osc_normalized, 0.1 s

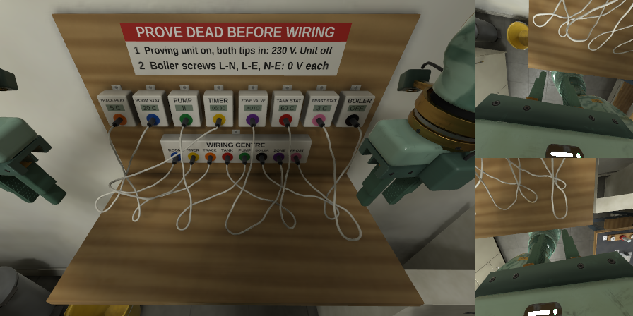R 342 -206 366, 14 2 -99, 9 -100 0, 31. L 345 285 366, 13 -3 -99, -9 -100 2, 30. Base. Head 0 39. Camera 149 0 592, 78 0 -63, 0 -100 0

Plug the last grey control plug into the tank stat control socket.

done
